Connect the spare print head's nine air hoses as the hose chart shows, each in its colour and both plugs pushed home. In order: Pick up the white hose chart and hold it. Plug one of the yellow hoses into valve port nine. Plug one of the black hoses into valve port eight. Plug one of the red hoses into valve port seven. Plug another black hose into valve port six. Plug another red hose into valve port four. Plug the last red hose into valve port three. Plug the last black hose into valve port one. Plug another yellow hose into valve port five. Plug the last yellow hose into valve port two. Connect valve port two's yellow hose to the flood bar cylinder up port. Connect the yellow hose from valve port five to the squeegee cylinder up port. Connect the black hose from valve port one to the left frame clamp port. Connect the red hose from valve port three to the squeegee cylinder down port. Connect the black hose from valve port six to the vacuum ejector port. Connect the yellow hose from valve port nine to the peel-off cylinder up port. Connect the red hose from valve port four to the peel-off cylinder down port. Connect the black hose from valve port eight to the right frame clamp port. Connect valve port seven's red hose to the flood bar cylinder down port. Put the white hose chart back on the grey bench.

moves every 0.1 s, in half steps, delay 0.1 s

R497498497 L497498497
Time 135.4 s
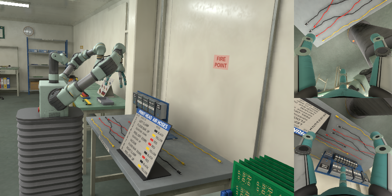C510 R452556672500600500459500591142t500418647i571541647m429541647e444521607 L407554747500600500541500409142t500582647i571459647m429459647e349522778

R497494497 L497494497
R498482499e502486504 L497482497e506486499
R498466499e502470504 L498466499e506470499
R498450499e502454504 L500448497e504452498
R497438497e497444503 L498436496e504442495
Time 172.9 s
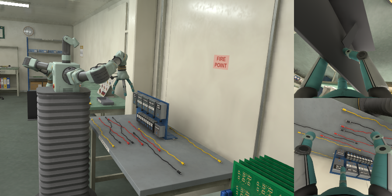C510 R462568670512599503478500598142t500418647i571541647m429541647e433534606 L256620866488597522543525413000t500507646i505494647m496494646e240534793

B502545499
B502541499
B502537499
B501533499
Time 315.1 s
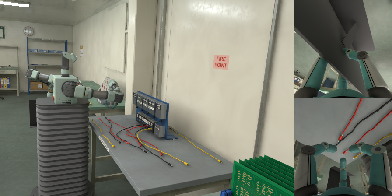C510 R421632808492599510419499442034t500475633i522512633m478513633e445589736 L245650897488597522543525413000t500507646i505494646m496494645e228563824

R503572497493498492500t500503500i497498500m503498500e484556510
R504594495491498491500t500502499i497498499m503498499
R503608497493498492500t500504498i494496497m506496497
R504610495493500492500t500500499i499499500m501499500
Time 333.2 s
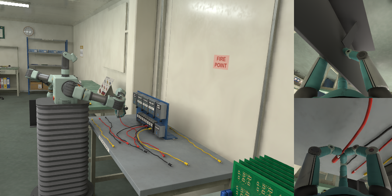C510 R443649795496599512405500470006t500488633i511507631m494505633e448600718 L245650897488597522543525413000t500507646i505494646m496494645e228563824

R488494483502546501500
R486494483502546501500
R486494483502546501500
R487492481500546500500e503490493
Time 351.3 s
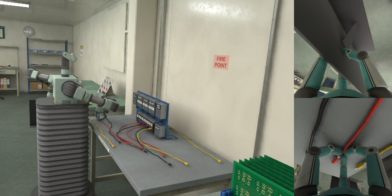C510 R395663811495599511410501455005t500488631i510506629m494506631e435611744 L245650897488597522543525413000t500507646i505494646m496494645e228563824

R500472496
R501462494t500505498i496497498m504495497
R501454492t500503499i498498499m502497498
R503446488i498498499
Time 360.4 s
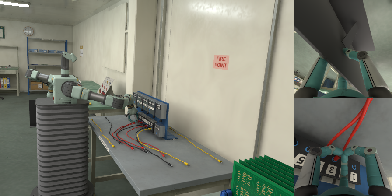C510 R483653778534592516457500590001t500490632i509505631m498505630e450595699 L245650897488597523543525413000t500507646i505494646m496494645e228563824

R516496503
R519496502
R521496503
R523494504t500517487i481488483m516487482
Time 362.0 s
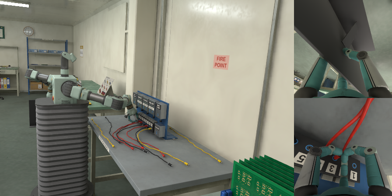C510 R484653779539590519457499590002t500490632i509505631m498506630e450596698 L245650897488597523543525413000t500507646i505494646m496494645e228563824

R518502499
R517504501
R516506503
R515506505
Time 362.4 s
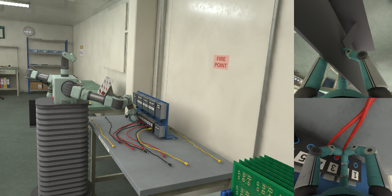C510 R485653779539590519457499590001t500490632i509505631m498506630e450596698 L245650897488597523543525413000t500507646i505494646m496494645e228563824

R515504507
R514500508
R514496508
R515492507
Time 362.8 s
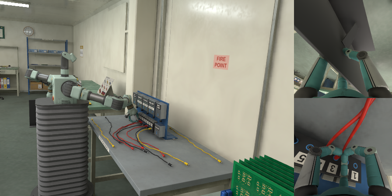C510 R485653779539590519457500590001t500490632i509505630m498505630e450596699 L245650897488597523543525413000t500507646i505494646m496494645e228563824

R515490505
R515490500t500517487i481489484m515487483
R516492498t500515489i484491487m512489487
R518498499t500512491i487492490m509490490
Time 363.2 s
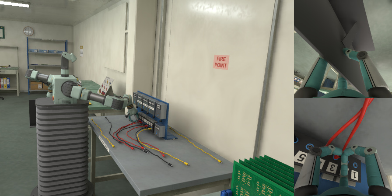C510 R485652779539590519457500590001t500490633i509505630m498505630e450595699 L245650897488597523543525413000t500507646i505494646m496494645e228563824

Rt500510493i490494493m506492493
R517500501t500507495i493496496m503494496
Rt500505497i496498499m499496499
Rm500496499
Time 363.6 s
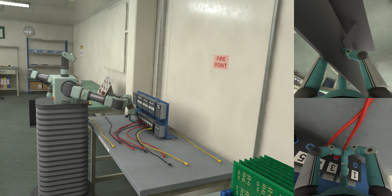C510 R485653779539590519457499590002t500489633i509505630m499505630e450596699 L245650897488597523543525413000t500507646i505494646m496494645e228563824

Rt500506497m501495499
Rt500507496i494497498m502495498
R515498500
R509498500t500503497i497499499m498498499
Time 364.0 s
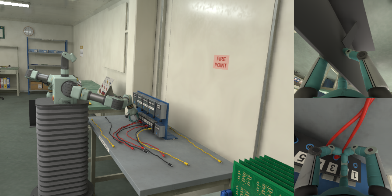C510 R485653779539590519457500590002t500489633i510505631m498505630e450596699 L245650897488597523543525413000t500507646i505494646m496494645e228563824

R503498497t500497499i503502501m491502502
Rt500492500i507504502m486505503
Rt500492500i508505502m485505503
R502500496t500492501i507504502m489504502
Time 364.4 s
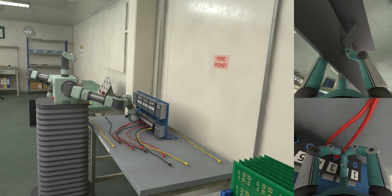C510 R486653779539590519457500590014t500484632i514508632m489508632e450596699 L245650897488597522543525413000t500507646i505494646m496494645e228563824

Ri503502501m496501500
Rt500494501
Ri499500500m499500500
Rt500495502
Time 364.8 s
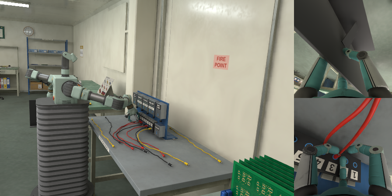C510 R485653780540590519457500590024t500481631i518510633m483510632e450596699 L245650897488597522543525413000t500507646i505494646m496494645e228563824

hold
R498490490
R491472487
R476456480498500504500t500491502i504502500m496503500
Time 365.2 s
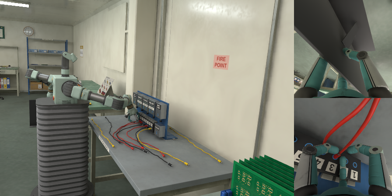C510 R485652780540590519457500590024t500480632i517510633m482510632e450596699 L245650897488597522543525413000t500507646i505494646m496494645e228563824

R459444475497500507500t500492501
R438438472494498513500t500498500i504502500m497502500
R418436468490496517500t500503499
R407440478489488519500
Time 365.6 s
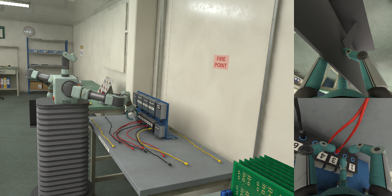C510 R479644776537591518457500590035t500471634i521512633m479512633e451589695 L245650897488597523543525413000t500507646i505494646m496494645e228563824

R403452496489476519500
R411466517491466516500
R423478534492458512500
R434486545495456506500
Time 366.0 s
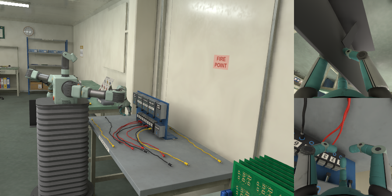C510 R463636775525595516447500585034t500475633i522513633m479513633e452581695 L245650897488597522543525413000t500507646i505494646m496494645e228563824

R438492549496456505500
R440494550496456505500
R443494549496456505500
R443494549497456503500
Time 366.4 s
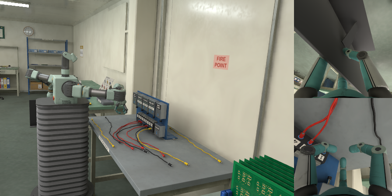C510 R452635784517597518427501568034t500475633i522513633m479513633e452580703 L245650897488597522543525413000t500507646i505494646m496494645e228563824

R443494549497456503500
R442494551497456503500e494510561
R445494550497456503500e492516562
R445494550497456503500
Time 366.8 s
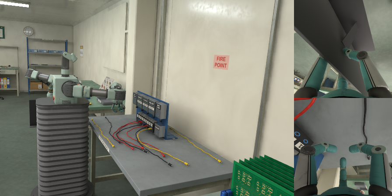C510 R442634793511598519411501546034t500475633i522513633m479513633e451581713 L245650897488597522543525413000t500507646i505494646m496494645e228563824

R445494550497456503500
R442494551495456502500
R442494551496456500500
R442494551496456500500
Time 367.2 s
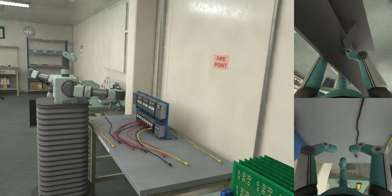C510 R432633802504598518402500522034t500475633i522513633m479513633e450583724 L245650897488597522543525413000t500507646i505494646m496494645e228563824

R443494549496456500500
R443494549496456500500
R443494549496456500500
R442494551496456500500
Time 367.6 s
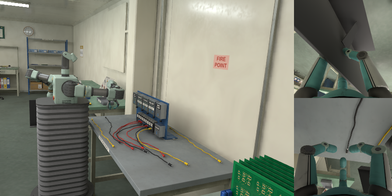C510 R422633811500599515400500495034t500475633i522513633m479513633e446582736 L245650897488597522543525413000t500507646i505494646m496494645e228563824

R445494550496456498500
R448494547498460499500
R453494540498466499500
R465494528498474499500e472506547
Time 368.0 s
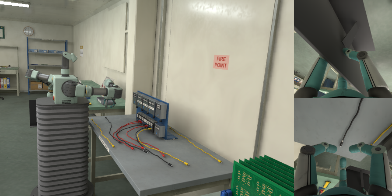C510 R412632821496599512406500467034t500475633i522513633m479513633e439583750 L245650897488597522543525413000t500507646i505494646m496494645e228563824

Re484506526
hold
hold
hold
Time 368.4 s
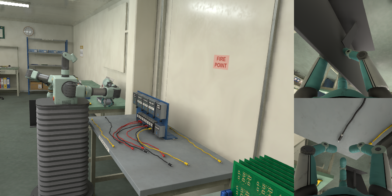C510 R408632824495599510409500459034t500475633i522513633m479513633e437583753 L245650897488597522543525413000t500507646i505494646m496494645e228563824

hold
R499518497
R499540497500498500500
R498570495500496500500
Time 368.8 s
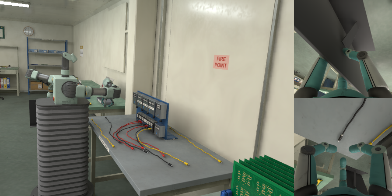C510 R408633824495599511409500459034t500475633i522513633m479513633e437586753 L245650897488597522543525413000t500507646i505494646m496494645e228563824

R499590493502496501500
R499606493502496501500e483594490
R501606494e476598489
R500592496e477578492
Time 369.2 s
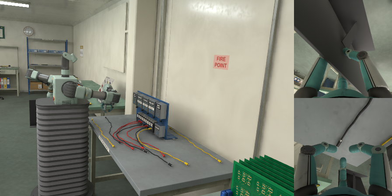C510 R408649824494599511410500457034t500475633i522513633m479513633e435600751 L245650897488597522543525413000t500507646i505494646m496494645e228563824

R498572495e480560495
R498552495
R500538496
R500522496
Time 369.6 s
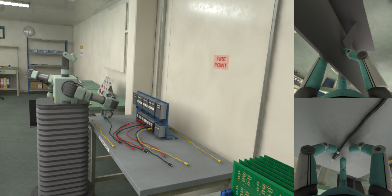C510 R408661824494599511410500456034t500475633i522513633m479513633e433608750 L245650897488597522543525413000t500507646i505494646m496494645e228563824

hold
Rt500505500i498498502m504497500
hold
Rm504497500
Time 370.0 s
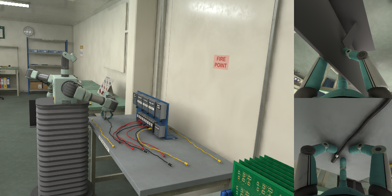C510 R408663823495599511410500456031t500476632i520512630m479512633e432609750 L245650897488597523543525413000t500507646i505494646m496494645e228563824

Rt500502501i499499503m504498500
Rt500502501i499499503m504498500
Rt500502501m504498500
Rt500503501i499499503m504498500
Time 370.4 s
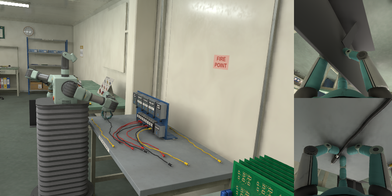C510 R408663824495599511410500456021t500481631i516510630m484509633e432609750 L245650897488597522543525413000t500507646i505494646m496494645e228563824

Rt500503501i499499503m504498500
R499506497t500503501i499499503m504498500
Rt500503501i499499503m504498500
Rt500503501i499499502m504498500
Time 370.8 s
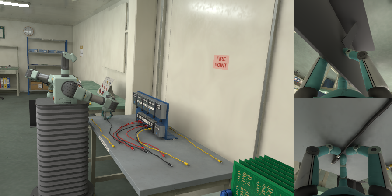C510 R408663824495599511410500456013t500485631i513508630m489506632e432609750 L245650897488597522543525413000t500507646i505494646m496494645e228563824

Rt500503501i499499502m499500500
Rt500503501i498499502
Rt500499501
Ri498498502
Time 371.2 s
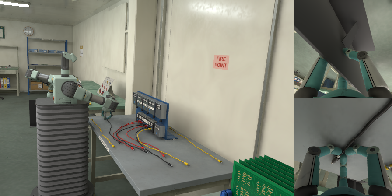C510 R408663824495599511410500456010t500488632i512507630m490507632e432609750 L245650897488597522543525413000t500507646i505494646m496494645e228563824

Ri498498502
hold
Ri498499502
Ri498499502
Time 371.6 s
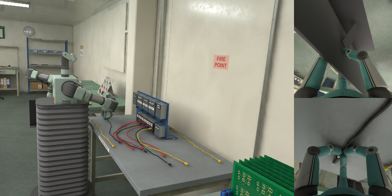C510 R408663824495599511410500456009t500487632i510506631m490507632e432609750 L245650897488597523543525413000t500507646i505494646m496494645e228563824

Ri498499502
Rt500501500i500500501m501498499
Rt500504498i496498498m506496496
Rt500507496i493496495m509494493
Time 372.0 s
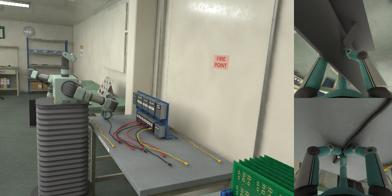C510 R408663824495599511410500456008t500487632i509505631m490507632e432609750 L245650897488597522543525413000t500507646i505494646m496494645e228563824

Rt500507496i492495495m509493493
hold
Rm506495495
R497500497
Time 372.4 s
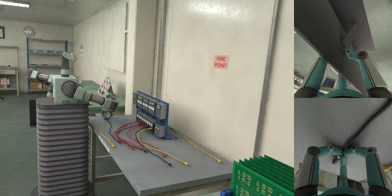C510 R408663824495599511410500456004t500488630i508506629m494505630e432609750 L245650897488597522543525413000t500507646i505494646m496494645e228563824

R497492497
R497482497
R498472495
R501460494t500505498i495496497m503496497
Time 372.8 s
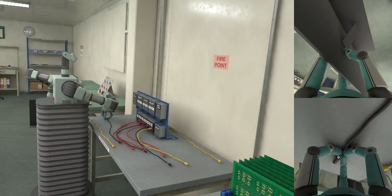C510 R408663824495599511410500456004t500488631i508505630m494505630e432609750 L245650897488597522543525413000t500507646i505494646m496494645e228563824

R502454490t500503499i498498499m500498499
R505446489
R505440485m501497499
R505446485
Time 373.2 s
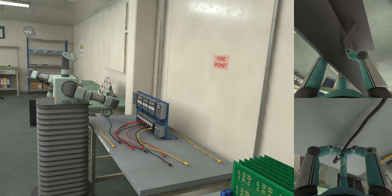C510 R408656823495599511410500456004t500487632i508506630m494506631e435603750 L245650897488597522543525413000t500507646i505494646m496494645e228563824

R503466488
hold
Ri497497499
hold
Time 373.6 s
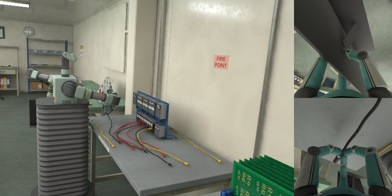C510 R409649821495599511410500456004t500487632i508506631m494506631e437598749 L245650897488597522543525413000t500507646i505494646m496494645e228563824

R499496497
Rt500504498
hold
hold
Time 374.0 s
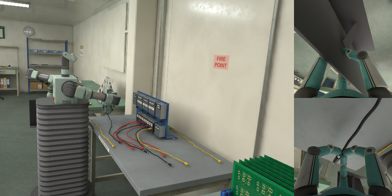C510 R409649822495599511410500456004t500487632i508505631m494505631e437598749 L245650897488597522543525413000t500507646i505494646m496494645e228563824

Rm502497498
R503494493500502500500
R510486487500510500500
R522476481500520500500
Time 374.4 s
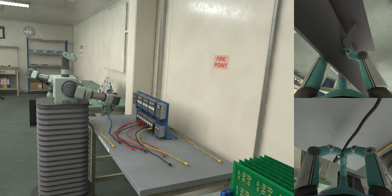C510 R409649821495599511410500457004t500487632i508505631m494505631e437598749 L245650897488597522543525413000t500507646i505494646m496494645e228563824

R529466474502532501500
R538460469502538501500
R541456463502542501500t500505498
R543458462500544500500e523464464
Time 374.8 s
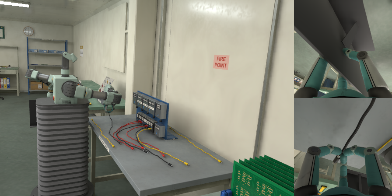C510 R414645818496599512404500471004t500487632i508505631m494505631e441593745 L245650897488597522543525413000t500507646i505494646m496494645e228563824

R543462462500546500500e521466463
R544468465500546500500
R545474463500546500500i496497498
R543478462500546500500
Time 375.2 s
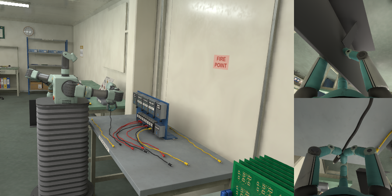C510 R421638812500599513400500498004t500488633i508506631m494506632e445587738 L245650897488597522543525413000t500507646i505494646m496494645e228563824

R543482462501546498500
R542488464501544498500
R545492463501544498500
R543496462500544500500
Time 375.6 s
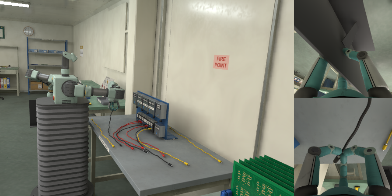C510 R429636807504599513403500525004t500488633i508506632m494506632e448582731 L245650897488597522543525413000t500507646i505494646m496494645e228563824

R543498462502546501500
R542502464502546501500
R542502464501546498500
R545504463501546498500
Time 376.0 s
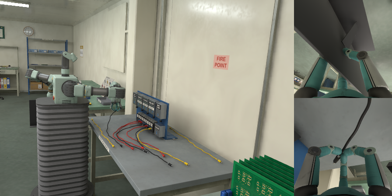C510 R437636801507599512413500550004t500488633i508506632m494506632e449579725 L245650897488597522543525413000t500507646i505494646m496494645e228563824

R545508463501546498500
R545512463500546500500
R542516464500544500500e504508477
R544520465500544500500
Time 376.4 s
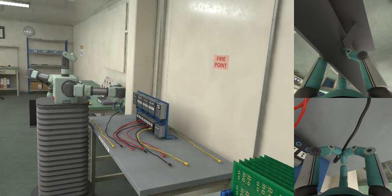C510 R445637795511599510430501572004t500488633i508506632m494506632e451577720 L245650897488597522543525413000t500507646i505494646m496494645e228563824

R548526467501544498500
R554530472501542498500
R557534480501536498500
R561538492501528498500
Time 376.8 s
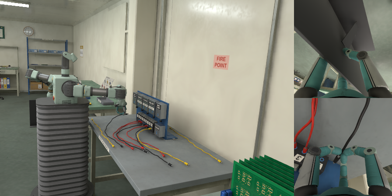C510 R455643789513599506454501589004t500488633i508506632m494506632e451580715 L245650897488597522543525413000t500507646i505494646m496494645e228563824

R559542505
R555542514500508500500
R549538518
R538528513t500506497i495496497m503496497
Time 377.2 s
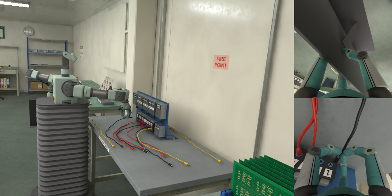C510 R464649790514599505463501593004t500488633i508506632m494506632e451585717 L245650897488597522543525413000t500507646i505494646m496494645e228563824

Rt500505497i496497497m502496497
R509504500503500499500
hold
hold
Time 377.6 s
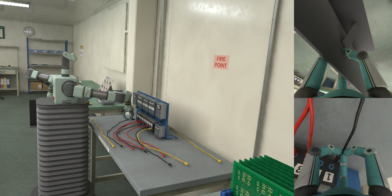C510 R468653792514599505463501593004t500488633i508506632m494506632e450588720 L245650897488597522543525413000t500507646i505494646m496494645e228563824

R499496497
hold
hold
R499496497
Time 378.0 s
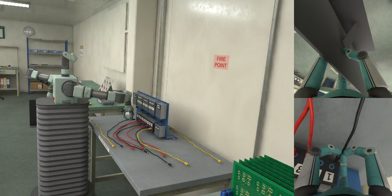C510 R469653792514599505463500593004t500488633i508506632m494506632e450588720 L245650897488597522543525413000t500507646i505494646m496494645e228563824

R499496497
hold
hold
R505494498
